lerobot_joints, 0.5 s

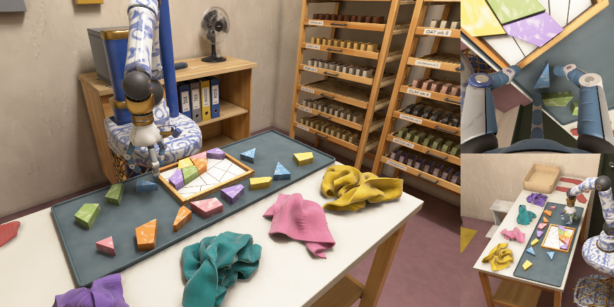R joints -6 13 -35 125 11 45 31, 376 -149 72, 0 1 -100, 40 -92 -1, 62, tips 0 -39 146, 34 19 147, -34 19 147. Torso joints 496. Base. Camera 1124 -415 531, -70 53 -48, 60 80 -1
{"j1.pos": -6.4, "j2.pos": 12.8, "j3.pos": -35.1, "j4.pos": 125.1, "j5.pos": 11.1, "j6.pos": 45.0, "j7.pos": 30.7, "grip.pos": 44, "thumb_x.pos": 0.0, "thumb_y.pos": -39.1, "thumb_z.pos": 146.4, "index_x.pos": 33.8, "index_y.pos": 19.4, "index_z.pos": 146.8, "middle_x.pos": -34.0, "middle_y.pos": 19.4, "middle_z.pos": 146.6, "t1.pos": 495.7, "forward.pos": 0.0, "left.pos": 0.0, "turn_left.pos": 0.0}

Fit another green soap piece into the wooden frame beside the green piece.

{"j1.pos": 6.5, "j2.pos": 24.7, "j3.pos": -40.3, "j4.pos": 114.5, "j5.pos": 21.6, "j6.pos": 48.0, "j7.pos": 34.4, "grip.pos": 44, "thumb_x.pos": 0.0, "thumb_y.pos": -38.7, "thumb_z.pos": 146.3, "index_x.pos": 33.6, "index_y.pos": 19.3, "index_z.pos": 146.7, "middle_x.pos": -34.3, "middle_y.pos": 19.1, "middle_z.pos": 146.5, "t1.pos": 495.8, "forward.pos": -0.1, "left.pos": -0.1, "turn_left.pos": 0.0}
